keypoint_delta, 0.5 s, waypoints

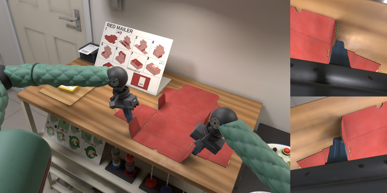R 224 760 653, -27 95 17, -80 -31 51, 0. L -34 758 814, 27 95 -17, -80 31 50, 0. Base. Camera 817, 2 61 79, 100 -4 0

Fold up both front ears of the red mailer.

R451505529498500502498500502 L544505471502500498502500498 B500500499
